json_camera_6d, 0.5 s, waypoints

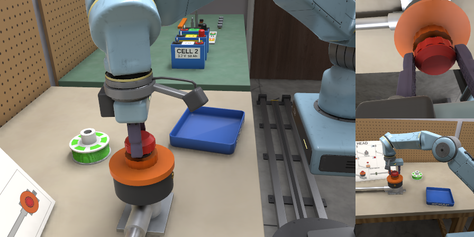R -61 43 516, 4 89 46, 0 -46 89, 46. Camera 426, -3 -89 -46
{"arm": {"position": [-0.061, 0.043, 0.516], "rotation": [-0.999, 0.032, 0.020, 0.004, -0.457, 0.889], "gripper": 0.046}}

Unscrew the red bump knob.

{"arm": {"position": [-0.039, 0.035, 0.529], "rotation": [-0.447, 0.419, -0.790, -0.894, -0.175, 0.413], "gripper": 0.037}}
